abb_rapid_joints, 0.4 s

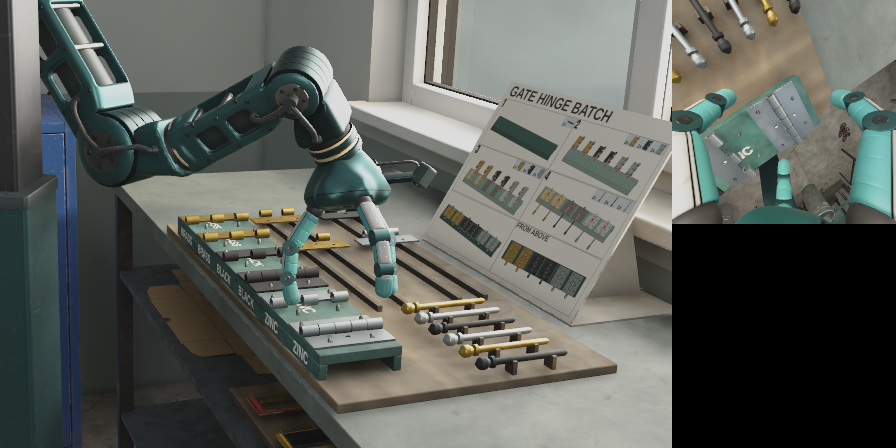R joints 114 30 91 28 -99 102, -117 -478 94, -31 -16 -94, -81 55 18, 124, tips 0 -69 152, 59 34 152, -65 37 152. Torso joints 725. Base. Camera -1248 -491 476, 96 3 -26, 5 -100 5
MoveAbsJ [114.4,29.7,90.9,27.6,-98.7,101.6], vmax, fine, tool0;
g_MoveTo 124.4;
Set_thumb [0.0,-69.1,152.5];
Set_index [58.5,33.8,152.5];
Set_middle [-64.7,37.4,152.4];
Set_torso [724.8];
Set_base [0.0,0.0,0.0];

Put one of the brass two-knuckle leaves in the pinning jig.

MoveAbsJ [102.2,22.5,102.8,22.7,-98.8,113.1], vmax, fine, tool0;
g_MoveTo 120.8;
Set_thumb [0.0,-68.9,152.5];
Set_index [58.8,33.8,152.5];
Set_middle [-59.8,34.2,152.3];
